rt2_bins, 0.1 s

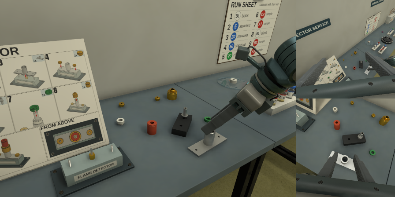R 540 -292 70, 53 17 -83, 30 -95 0, 51. L 555 38 590, 60 -58 -55, -67 -74 5, 128. Camera 238 143 402, 72 -52 -46, -57 -82 3

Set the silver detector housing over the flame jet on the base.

0 128 129 122 128 128 128 153 128 128 128 128 128 128 0
